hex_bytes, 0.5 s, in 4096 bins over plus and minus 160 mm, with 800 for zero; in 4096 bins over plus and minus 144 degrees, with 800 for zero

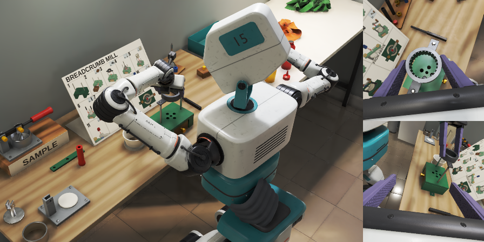R 207 1047 1535, -68 41 -60, -72 -23 66, 128. L -20 1049 1445, 11 79 60, 98 0 -19, 79. Base. Camera 1231, 1 64 77, 100 -2 0

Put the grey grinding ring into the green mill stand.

8008008008008008000007687FD8D38008008007C8800800800
